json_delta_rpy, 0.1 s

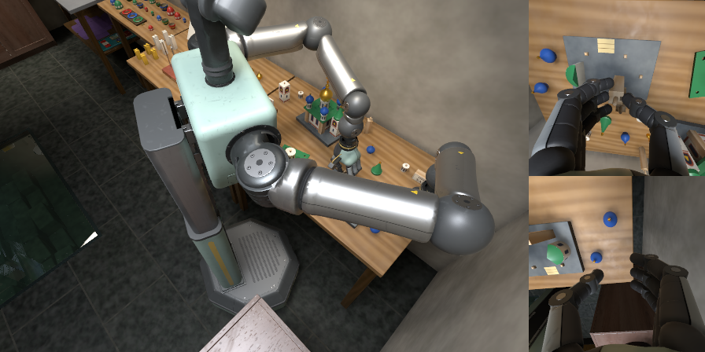R 525 -322 972, 1 0 -100, 36 -93 0, 39, tips 0 -29 145, 23 27 147, 0 28 147, -23 28 146. L 426 -71 946, 4 -9 -100, -35 93 -9, 17, tips 0 17 144, 23 -13 146, 0 -18 147, -23 -13 146. Base. Camera -33 -574 1865, 16 54 -82, 93 -36 -5

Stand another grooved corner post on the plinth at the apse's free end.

{"left": {"position": {"x": -1.2, "y": -22.8, "z": -0.9}, "rotation": {"roll": -0.2, "pitch": 0.1, "yaw": 0.9}, "grip": 0.02}}
